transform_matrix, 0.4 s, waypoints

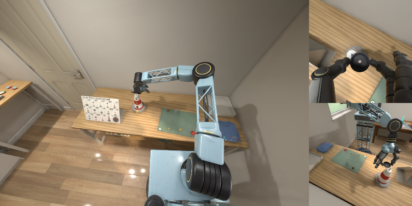R 788 392 319, 40 15 -90, 35 -94 0, 54, tips 0 -42 176, 30 99 175, 0 36 178, -30 95 176. Camera 16 206 1090, 63 2 -78, 3 -100 0
matrix: 0.846 0.349 0.403 0.788 0.315 -0.937 0.151 0.392 0.431 -0.001 -0.903 0.319; gripper: 0.054; thumb: 0.000 -0.042 0.176; index: 0.030 0.099 0.175; middle: 0.000 0.036 0.178; ring: -0.030 0.095 0.176

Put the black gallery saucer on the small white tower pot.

matrix: 0.846 0.349 0.403 0.796 0.314 -0.937 0.152 0.425 0.431 -0.002 -0.902 0.318; gripper: 0.040; thumb: 0.000 -0.033 0.174; middle: 0.000 0.023 0.175
